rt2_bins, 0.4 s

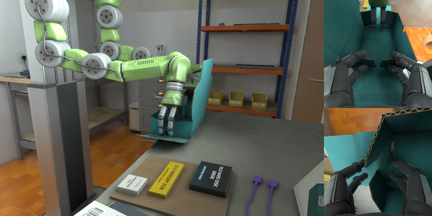R 538 -144 879, 1 -33 -94, 0 94 -33, 52, tips 19 -33 146, 18 35 147, -18 35 148, -18 -33 146. L 534 109 911, 1 -82 -57, -100 -1 0, 53, tips 19 36 147, 18 -33 146, -18 -32 146, -18 33 146. Base. Camera 806 -889 1189, -36 89 -27, 93 37 1

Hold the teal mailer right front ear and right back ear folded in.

0 128 130 133 128 123 128 155 128 131 128 128 111 128 128 118 125 128 131 128 128 128 128 128 128 128 141 128 128 128 128 128 128 128 128 128 128 129 128 128 128 128
